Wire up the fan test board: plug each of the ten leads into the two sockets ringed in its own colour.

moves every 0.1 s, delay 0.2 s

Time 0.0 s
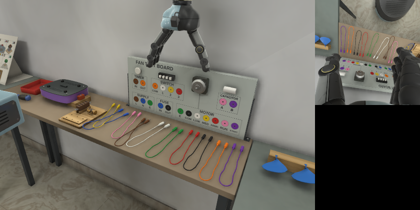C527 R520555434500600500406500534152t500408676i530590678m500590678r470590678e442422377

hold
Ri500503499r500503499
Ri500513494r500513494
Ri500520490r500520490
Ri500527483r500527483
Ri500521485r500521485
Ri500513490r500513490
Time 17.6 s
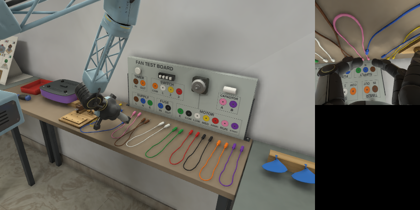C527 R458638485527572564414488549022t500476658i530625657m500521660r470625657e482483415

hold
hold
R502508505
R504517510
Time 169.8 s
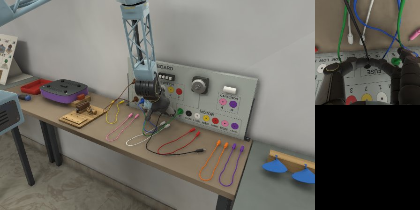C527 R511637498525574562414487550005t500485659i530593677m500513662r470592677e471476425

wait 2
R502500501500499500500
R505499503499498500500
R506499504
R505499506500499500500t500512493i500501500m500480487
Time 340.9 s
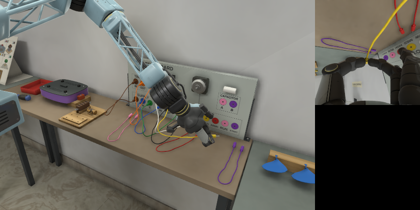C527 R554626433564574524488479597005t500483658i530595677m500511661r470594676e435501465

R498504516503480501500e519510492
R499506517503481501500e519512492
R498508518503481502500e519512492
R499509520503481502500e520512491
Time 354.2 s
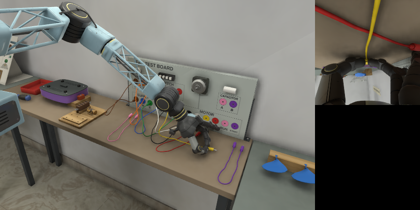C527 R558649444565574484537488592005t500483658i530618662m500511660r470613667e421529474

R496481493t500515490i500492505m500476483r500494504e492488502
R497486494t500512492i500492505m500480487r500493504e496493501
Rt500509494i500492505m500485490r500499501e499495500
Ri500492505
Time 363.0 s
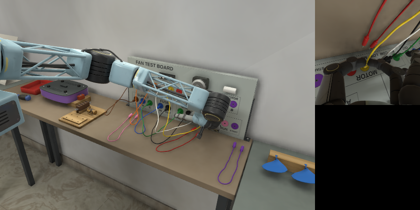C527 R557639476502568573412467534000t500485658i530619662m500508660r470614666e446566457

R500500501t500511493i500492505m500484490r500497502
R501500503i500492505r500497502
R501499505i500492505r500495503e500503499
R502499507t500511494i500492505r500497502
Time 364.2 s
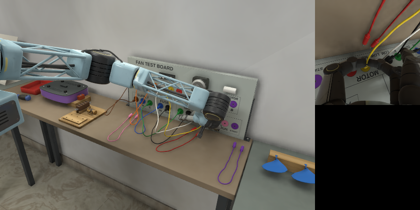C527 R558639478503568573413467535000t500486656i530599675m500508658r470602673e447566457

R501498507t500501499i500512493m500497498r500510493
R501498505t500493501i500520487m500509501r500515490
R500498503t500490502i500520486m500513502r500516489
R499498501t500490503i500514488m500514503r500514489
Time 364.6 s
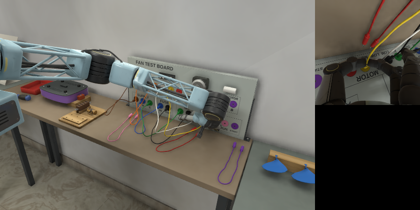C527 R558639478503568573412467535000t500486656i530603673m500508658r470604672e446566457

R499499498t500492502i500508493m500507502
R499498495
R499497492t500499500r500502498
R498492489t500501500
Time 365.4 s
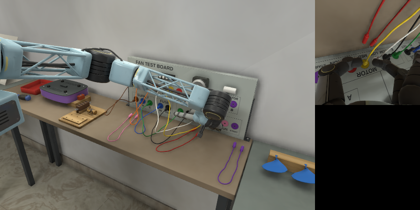C527 R557636474502569573412467534024t500475658i530625657m500522661r470624657e447565457

R487479469488489494500e495498504
R484480470488487494500e497484507
R481484472488485495500e499476508
R479489476489484497500e498475508
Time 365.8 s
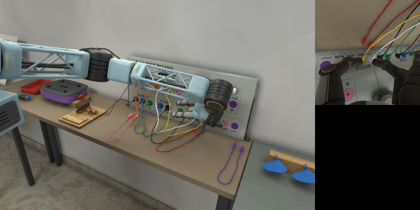C527 R553628464500576564407477527023t500476658i530625657m500522661r470624657e444565459

R478492478489483498500e497475508
R476495479490482498500e496475508
R475497481490482498500e495475508
R475499482490483498500e492474509
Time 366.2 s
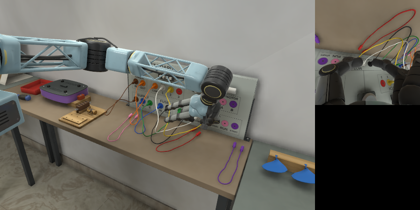C527 R544623453493585552401486509023t500476658i530625657m500522661r470624657e443556462

R474500484490482498500e488475510
R473502486491482497500e485475511
R473504488491482497500e483476511
R471507491491482497500e476492512
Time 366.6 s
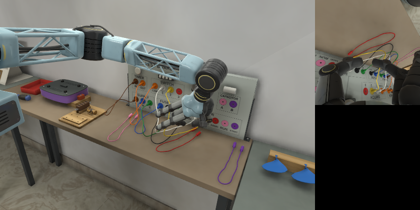C527 R533623444484592536402490483023t500476658i530625657m500522661r470624657e438543467

R471509493491482497500
R470514496492482497500
R470515498493482497500
R469517499493482497500
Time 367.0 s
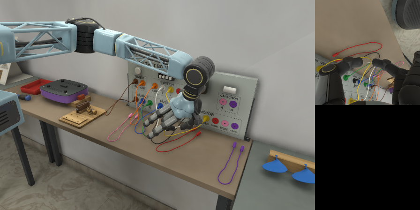C527 R522625441482596524407492463023t500476658i530625657m500522661r470624657e430542470

R469517500493482497500e459523509
R472516501494484497500e463524506
R478512500495487497500
R487507500
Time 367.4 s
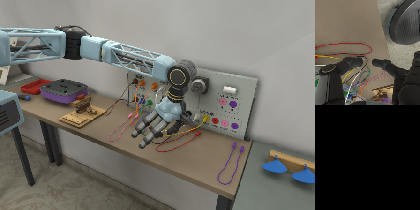C527 R510632440483598510419492442023t500476658i530625657m500522661r470624657e415550474

hold
R500500500500500500500
R501500500
R500502500
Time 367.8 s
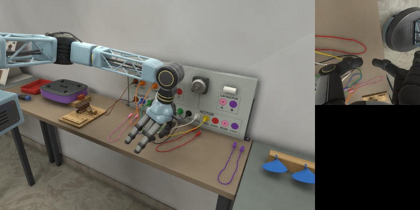C527 R504635439485599504426491433023t500476658i530625657m500522661r470624657e406555476

R500511500500499500500
R500520500
R500525500501498500500
R500525499e501515496
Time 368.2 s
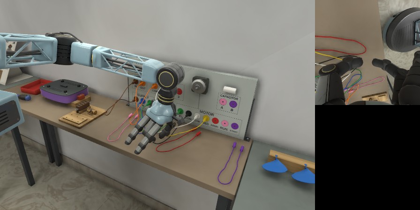C527 R504638439485599504427491432023t500476658i530625657m500522661r470624657e406557475

R500521499
R500517499
R500513500
R500511500
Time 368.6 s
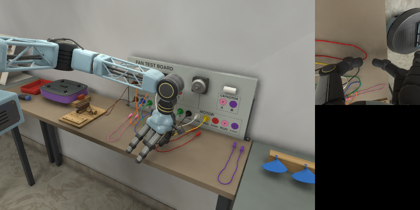C527 R504647439484599504428491431023t500476658i530625657m500522661r470624657e407561474

R500507500
hold
hold
Rt500502501m500496500
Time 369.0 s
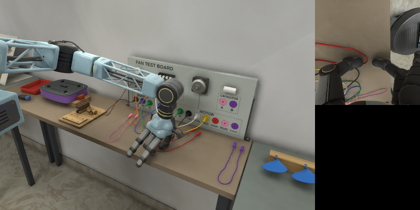C527 R504651440485599504428492431022t500477657i530625657m500522661r470624657e407563474

Rt500503501m500494500
Rt500503501
Rt500503501m500494499
Rm500494499
Rt500503501m500495500
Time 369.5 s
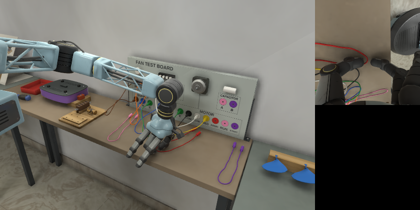C527 R504651439485599504428492431014t500480657i530625657m500517661r470624657e407563474

Rt500503501m500495500
Rt500503501m500495500
Rt500503501m500496500
Rt500503501m500497500
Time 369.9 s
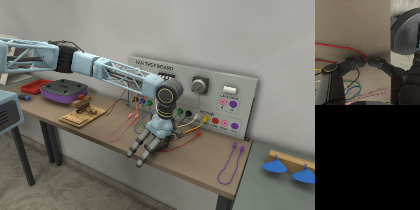C527 R504651439485599504428492431005t500482657i530625657m500511660r470624657e407563474

Rt500503501m500496500
Rt500504501m500495500
Rt500504501
Rt500504501
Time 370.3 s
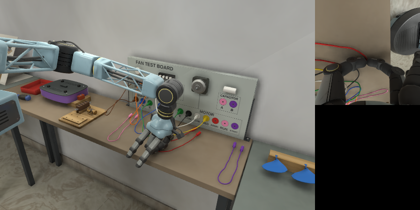C527 R504651439485599504428492431000t500486657i530625657m500507660r470624657e407563474

Rt500503498i500499501m500493496r500499501
Rt500511493i500493506m500481487r500496504
Rt500517488m500471477r500493506
Rt500519487i500492506m500469475r500492506
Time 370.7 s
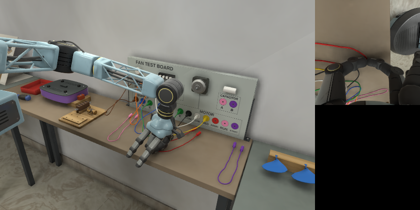C527 R504651439485599504428492431000t500488658i530625657m500506661r470624657e407563474

R500498500i500492506r500492506
R500491499i500492506r500492506
R502483496500501500500t500519486i500492505m500469474r500492505
R506480490500503501500t500519487i500492505m500470476r500492505e510492500
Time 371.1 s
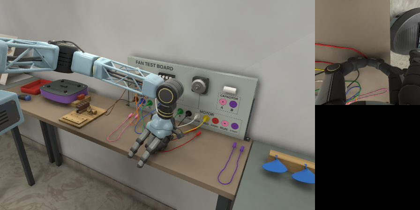C527 R504651439485599504428492431000t500488658i530615664m500506661r470616664e407563474

R511481484500505501500t500516490i500492505m500474481r500492505e517493498
R515482479500506501500t500512492i500492505m500479485r500492505e521493497
R516481477501507500500t500510494i500492504m500483489r500492504
R517482476501507500500i500492504r500491504
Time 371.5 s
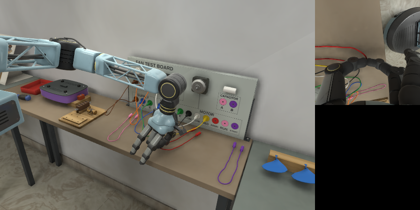C527 R507644436485599505426491434000t500488658i530605671m500506661r470606670e410560474

R518482478501508501500r500493503
R518480480500508501500i500496502
R519477481500508500500e525489493
R521474481501508500500e526488492
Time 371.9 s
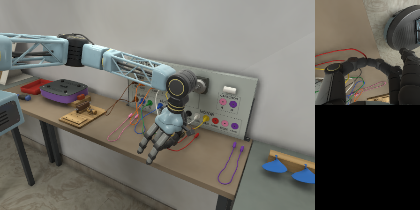C527 R513636427485599508419492442000t500488658i530596676m500505662r470596675e421555472

R523472483501508500500
R523470486501508500500
R523470488501508500500e526470492
R523468489502508500500e527458491
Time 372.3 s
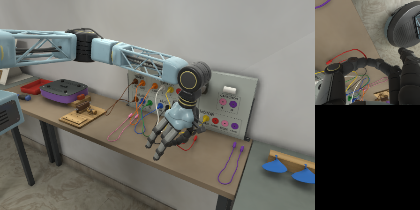C527 R522626419485598510413492451000t500488658i530594677m500505662r470594676e432549469

R523467489502509500500
R522466491501509500500
R520467494501508499500
R518468496501507499500
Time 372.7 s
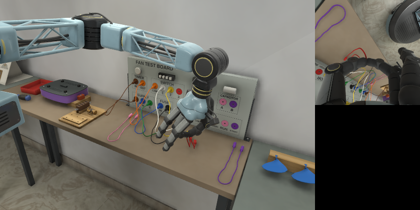C527 R533611414487598515407493464000t500488658i530594677m500505662r470594676e445532464

R516468498501507500500e510473493
R515467500501508500500e510462491
R515466501501508499500e507463492
R514466502501507499500e507473492
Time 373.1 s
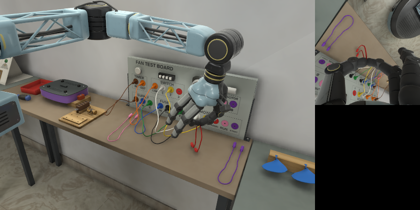C527 R539600413489598517404494472000t500488658i530594677m500505662r470594676e448525462

R513466503501507500500e506480493
R513466503501507500500e505480493
R512469502501507499500t500512492m500480486e504483494
R510472502501506499500i500499500e504480493
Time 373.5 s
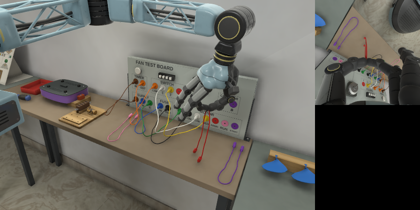C527 R545586414491598520402494483000t500488658i530594677m500505662r470594676e451513458

R507480502501504500500t500510494m500483489e502481494
R504490501501502500500e501487496
Ri500501500
Rm500483488
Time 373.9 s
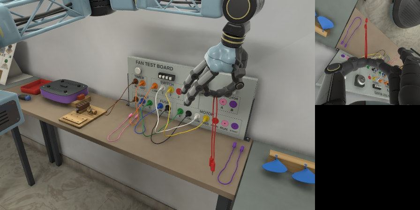C527 R549574415493597521401495491000t500488658i530593677m500505662r470594676e453505456

hold
hold
hold
hold
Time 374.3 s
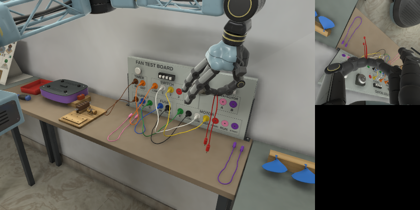C527 R550574415493597522400495491000t500487658i530594677m500505662r470594676e453504455

hold
hold
hold
hold
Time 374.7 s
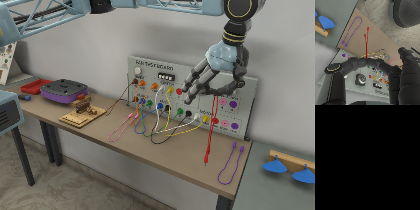C527 R550574415493597522400495491000t500487658i530594677m500505662r470594676e453504455

hold
hold
hold
hold
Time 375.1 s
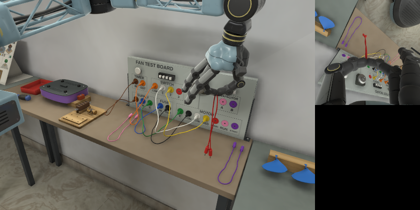C527 R550574415494597522400495491000t500487658i530594677m500505662r470594676e453504455

hold
hold
hold
hold
